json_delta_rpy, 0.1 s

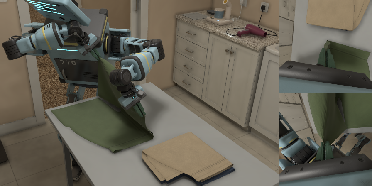R 248 168 1063, -37 44 -82, 53 -63 -57, 4. L 579 447 947, -14 43 -89, 59 -69 -42, 5. Base. Camera 1803 597 1723, -87 -11 -48, -14 99 2

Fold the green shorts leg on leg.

{"right": {"grip": 0.05}, "left": {"grip": 0.00}}
